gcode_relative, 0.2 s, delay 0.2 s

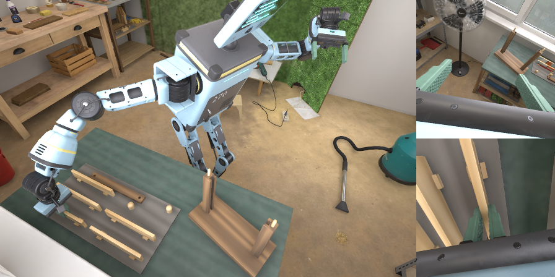R -7 -821 51, -1 0 -100, 34 -94 0, 11. L 420 243 526, 54 -69 -48, -77 -64 5, 110. Base. Camera 688 -727 930, -49 51 -71, 70 71 3

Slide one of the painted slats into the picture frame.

T1 G91 G1 X0.4 Y1.0 Z30.1 A0.0 B0.0 C-0.3 S0.3
